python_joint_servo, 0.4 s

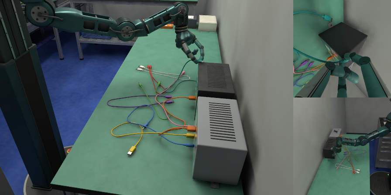R joints -26 66 45 -11 -106 68, 702 160 1003, 56 -56 -62, 42 -45 79, 25, tips 0 30 107, 13 8 153, -15 9 155. Torso joints 609. Base. Camera 660 -893 1488, -15 82 -56, 98 18 -1
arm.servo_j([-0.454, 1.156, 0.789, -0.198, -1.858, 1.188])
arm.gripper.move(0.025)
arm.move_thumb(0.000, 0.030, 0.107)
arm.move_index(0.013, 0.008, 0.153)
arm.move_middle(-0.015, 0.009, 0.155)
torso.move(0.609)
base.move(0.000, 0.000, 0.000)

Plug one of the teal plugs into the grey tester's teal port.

arm.servo_j([-0.451, 1.158, 0.779, -0.196, -1.856, 1.188])
arm.gripper.move(0.010)
arm.move_thumb(0.000, 0.029, 0.106)
arm.move_index(0.005, 0.003, 0.147)
arm.move_middle(-0.013, 0.007, 0.152)
